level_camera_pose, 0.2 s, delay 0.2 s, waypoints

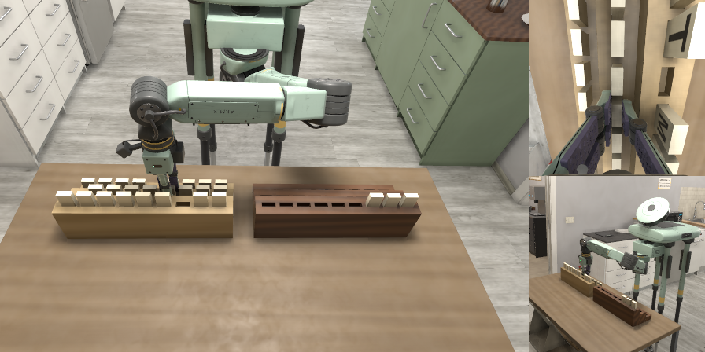R -178 648 533, 0 100 0, 5 0 -100, 11. Base. Camera 742, 5 74 67, 100 -7 0
R455662383500600500505500400011 B500500500

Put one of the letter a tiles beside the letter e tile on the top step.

R455658383500600500505500400000
